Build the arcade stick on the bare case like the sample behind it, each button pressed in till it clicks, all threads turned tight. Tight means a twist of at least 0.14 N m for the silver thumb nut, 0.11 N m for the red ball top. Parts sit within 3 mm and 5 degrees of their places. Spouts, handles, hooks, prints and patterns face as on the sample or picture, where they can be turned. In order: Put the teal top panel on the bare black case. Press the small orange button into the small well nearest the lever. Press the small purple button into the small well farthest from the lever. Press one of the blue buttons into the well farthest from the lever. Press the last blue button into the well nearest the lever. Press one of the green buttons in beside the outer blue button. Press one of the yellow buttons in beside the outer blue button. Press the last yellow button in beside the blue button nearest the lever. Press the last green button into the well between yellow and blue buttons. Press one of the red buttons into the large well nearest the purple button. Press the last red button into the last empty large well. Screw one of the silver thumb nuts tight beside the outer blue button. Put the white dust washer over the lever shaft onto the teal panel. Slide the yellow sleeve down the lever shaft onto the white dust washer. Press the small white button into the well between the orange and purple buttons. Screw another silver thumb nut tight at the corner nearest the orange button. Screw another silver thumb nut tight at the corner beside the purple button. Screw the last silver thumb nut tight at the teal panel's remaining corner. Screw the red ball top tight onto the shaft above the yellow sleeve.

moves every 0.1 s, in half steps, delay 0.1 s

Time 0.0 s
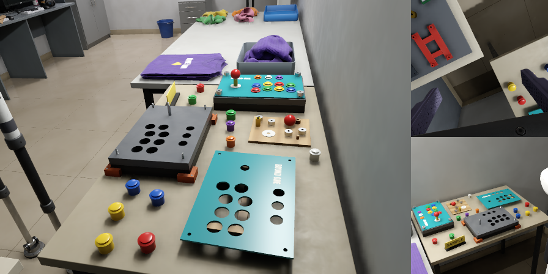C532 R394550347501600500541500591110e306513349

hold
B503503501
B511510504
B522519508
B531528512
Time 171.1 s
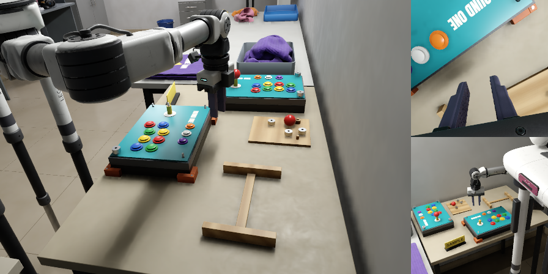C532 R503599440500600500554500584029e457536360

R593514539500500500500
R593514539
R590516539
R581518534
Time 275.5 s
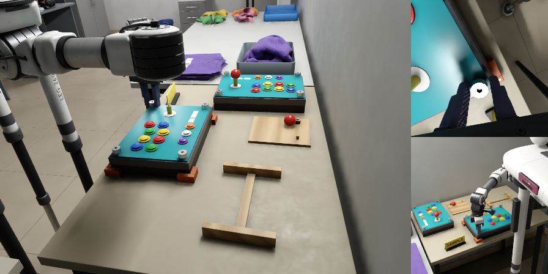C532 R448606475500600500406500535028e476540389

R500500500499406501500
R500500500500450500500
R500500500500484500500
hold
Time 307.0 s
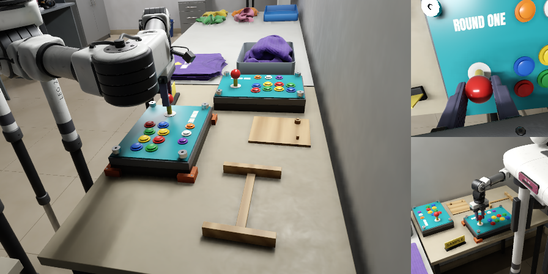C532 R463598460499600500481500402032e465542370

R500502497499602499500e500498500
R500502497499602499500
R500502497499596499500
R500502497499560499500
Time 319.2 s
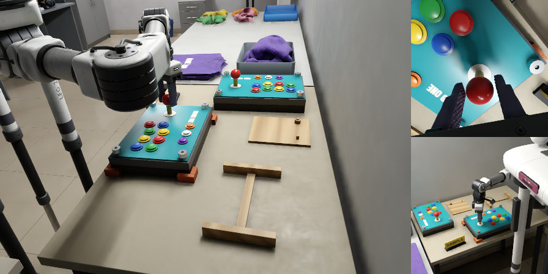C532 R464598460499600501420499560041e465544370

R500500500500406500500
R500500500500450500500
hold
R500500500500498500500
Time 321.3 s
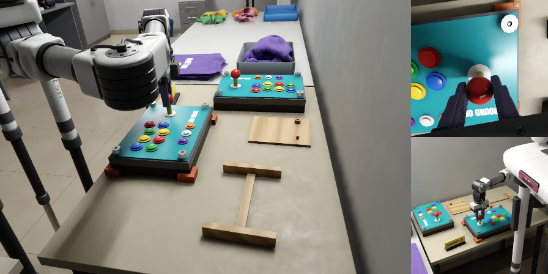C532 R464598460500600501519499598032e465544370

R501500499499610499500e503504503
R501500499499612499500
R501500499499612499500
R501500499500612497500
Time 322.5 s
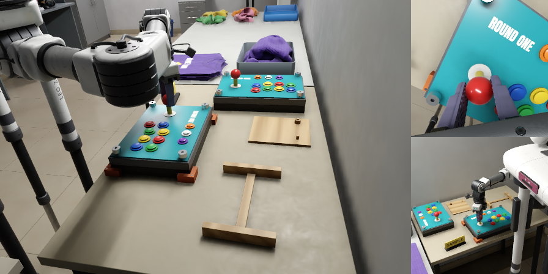C532 R464599460499600500544500410032e466542370

R499500499499612499500
R499500499499610499500
R499500499499610499500e501496501
R499500499499612499500
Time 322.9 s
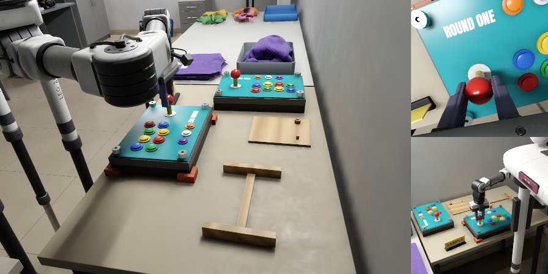C532 R464599460499600501463500407032e465542370

R500500500499612499500
R500500500499594499500e503500500
R500500500500550500500
R500500500500514500500
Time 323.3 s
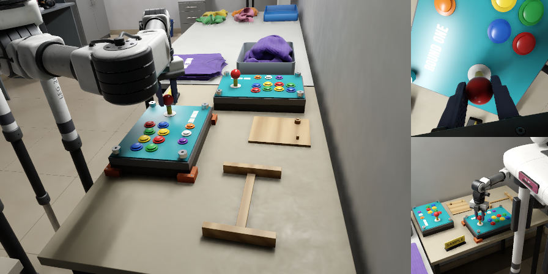C532 R464599460499600501408500461032e465542370

hold
hold
R500500500500500500510
hold
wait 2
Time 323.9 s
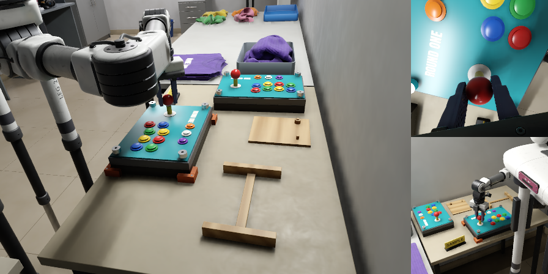C532 R464599460499600501406500467032e465542370

hold
hold
R500500500500484500500
R500500500500440500500
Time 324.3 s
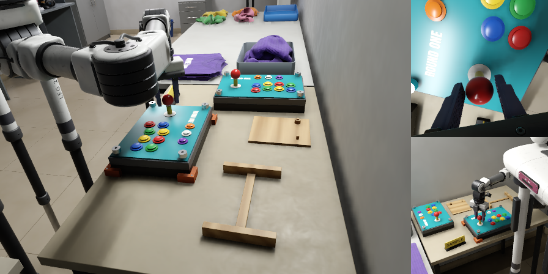C532 R464599460499600501406500466042e465542370

R500500500499404501500
R500500500499392501500
R500500500500390500500e501504501
R499500499500388500500
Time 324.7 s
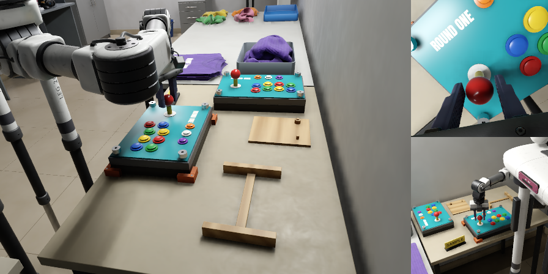C532 R464599460499600500450499414042e466542370

R499500499499388501500
R500500500499390501500e501508501
R501500501501390501500
R500500500501390501500
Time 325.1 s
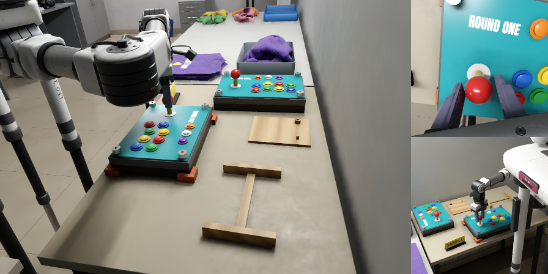C532 R463599460500600499530499405042e466543370

R500500500499390501500
R500500500499388501500
R500500500500388500500e499506499
R500500500501390501500
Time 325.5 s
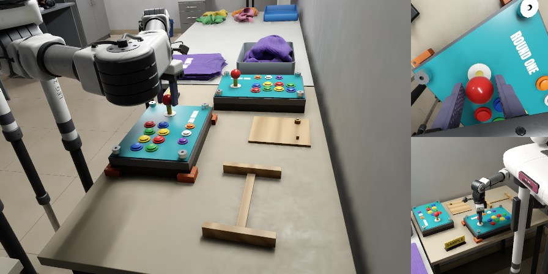C532 R464599460500600499591499459042e466542371

R500500500500390503500
R501500499499388501500
R500500500500388500500
R500500500500390500500e499506499
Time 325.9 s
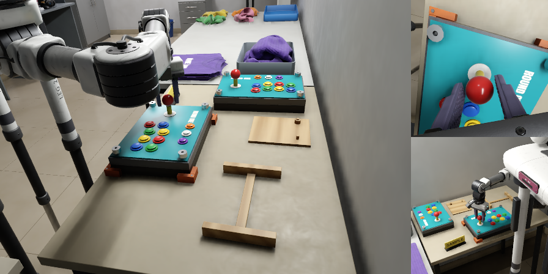C532 R464599460501600499592500540042e466543370

R500500500500390500500
R501500501500390503500
R501500501499390501500
R500500500499388501500e500504497
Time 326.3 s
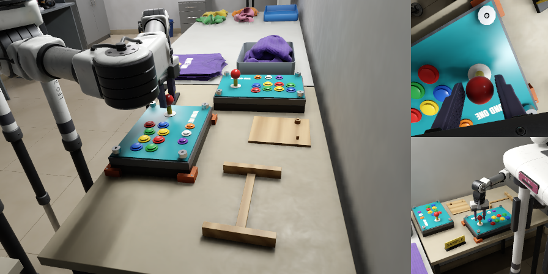C532 R464599460500600500533500594042e465543370

R499500499499388501500
R500500500501390501500
R500500500501390501500
R500500500499388501500e501504501
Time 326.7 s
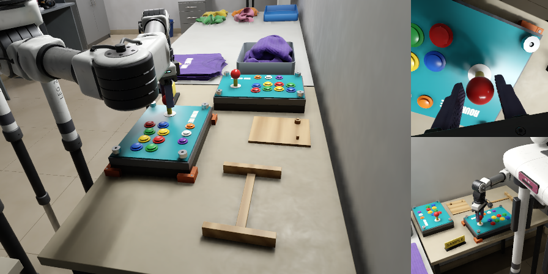C532 R464599460500600501452499588042e465544370

R500500500499388501500
R499500501500390500500
R500500500500406500500
R500500500500448500500
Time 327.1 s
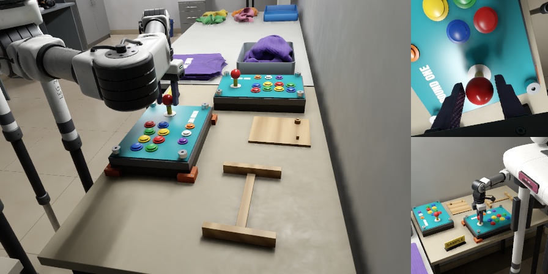C532 R464599460500600501403500525042e465544370

hold
hold
R500500500500500500460
R500500500500500500460
R500500500500500500460
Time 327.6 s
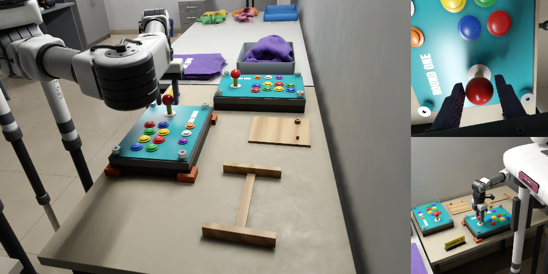C532 R464599460500600501401500511042e465544370

R500500500500500500463
hold
hold
R500500500500518500500
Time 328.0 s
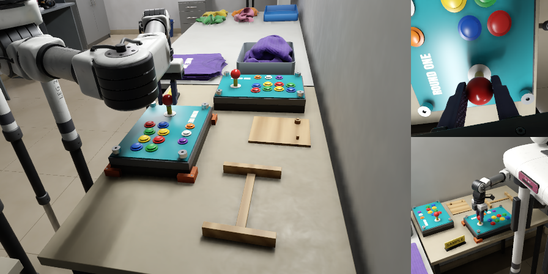C532 R464599460500600501401500511032e465544370

R500500500500560500500e500504500
R500500500500596500500
R500500500500610500500
R500500500500610497500e501502504
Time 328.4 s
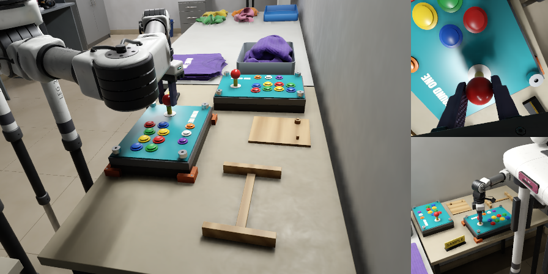C532 R464599460500600501418499558032e465544370

R500500500500610497500
R500500500500612497500
R500500500499612499500
R501500499499612499500
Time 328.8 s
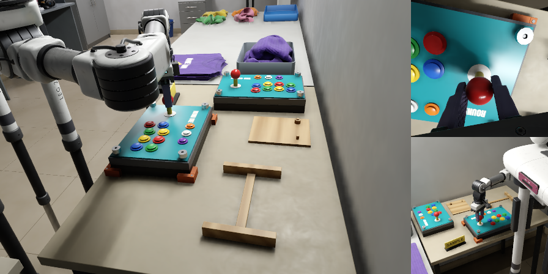C532 R464599460500600501488499599032e465544370

R501500499499610499500
R501500499499610499500
R501500499500612497500
R501500499500612497500e500512500
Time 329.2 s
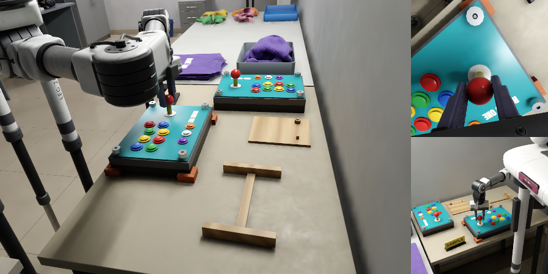C532 R464599460500600500565500576032e466542370

R501500499499610499500
R501500499500610497500
R500500497500612497500
R500500497500612497500
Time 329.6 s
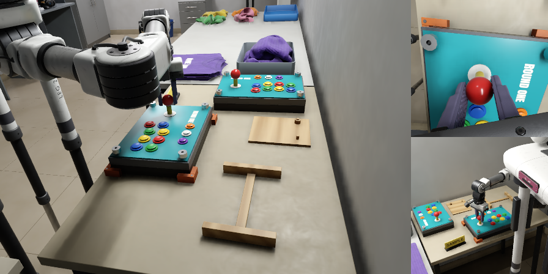C532 R464599460500600500600500503032e466544370

R500500497500612497500
R499500499500612497500e500502503
R499500499500610497500
R499500499499610499500
